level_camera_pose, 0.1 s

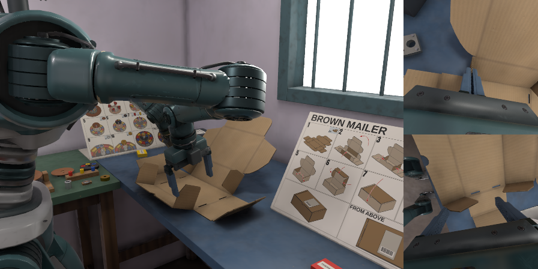R -31 359 863, 15 97 21, 78 -24 58, 108. L -47 370 1141, 48 80 35, 59 0 -81, 2. Base. Camera 451, 0 25 97, 100 2 0
R492590466515597521578476558108 L488592535548580535559500419002 B500500500

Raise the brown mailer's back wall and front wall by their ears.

R495589467 L488594535547581535559501419000
